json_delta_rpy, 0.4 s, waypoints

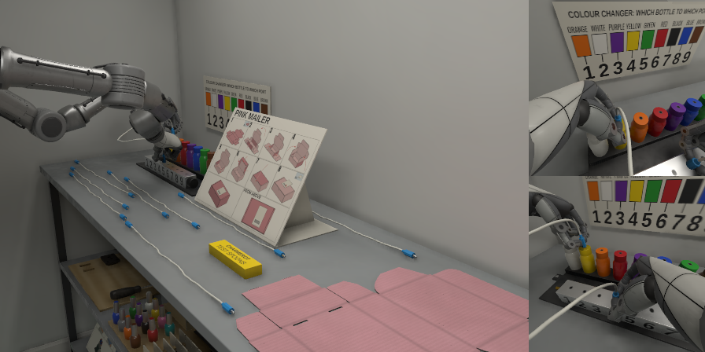R 720 144 906, -1 54 -84, 100 0 -2, 0, tips 18 40 121, 19 63 122, 7 49 67, -11 47 61. L 810 262 965, 1 -53 -85, -100 0 -1, 0, tips 18 -40 122, 19 -63 122, 7 -49 67, -11 -47 61. Base. Camera 27 -1536 1361, 53 80 -28, 83 -55 -1

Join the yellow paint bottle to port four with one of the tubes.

{"right": {"position": {"x": 0.5, "y": 0.5, "z": -3.4}, "rotation": {"roll": -0.2, "pitch": 0.3, "yaw": 0.0}, "thumb": {"thumb_x": 3.0, "thumb_y": 30.0, "thumb_z": -15.6}, "index": {"index_x": 6.3, "index_y": -26.9, "index_z": -17.6}, "middle": {"middle_x": 0.0, "middle_y": 0.0, "middle_z": 0.6}, "ring": {"ring_x": 0.0, "ring_y": 0.0, "ring_z": -0.1}}, "left": {"position": {"x": 0.6, "y": -1.6, "z": -5.3}, "rotation": {"roll": -0.1, "pitch": 0.4, "yaw": 0.0}, "thumb": {"thumb_x": 4.0, "thumb_y": -30.0, "thumb_z": -16.0}, "index": {"index_x": 5.6, "index_y": 26.9, "index_z": -17.8}, "middle": {"middle_x": 0.0, "middle_y": 0.0, "middle_z": -0.1}, "ring": {"ring_x": 0.0, "ring_y": 0.4, "ring_z": 0.2}}, "base": {"forward": 0.1, "left": 0.0, "turn_left": 0.0}}
